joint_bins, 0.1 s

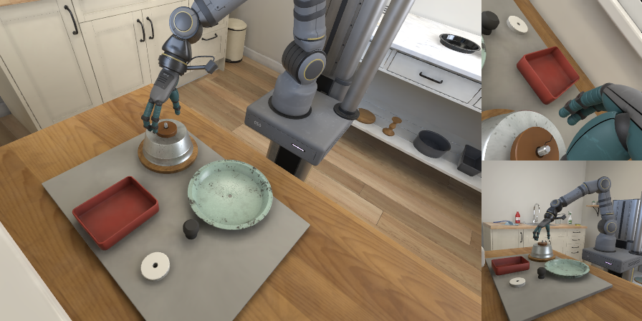R joints 27 8 -2 116 43 33 -70, 465 -143 129, 0 0 -100, 99 14 0, 75, tips 13 -5 105, 18 82 105, 3 83 105. Torso joints 507. Base. Camera 786 279 555, -59 -35 -73, -61 78 12

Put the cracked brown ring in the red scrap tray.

129 131 129 129 133 125 122 209 128 129 128 128 126 128 128 127 128 128 128 128 128
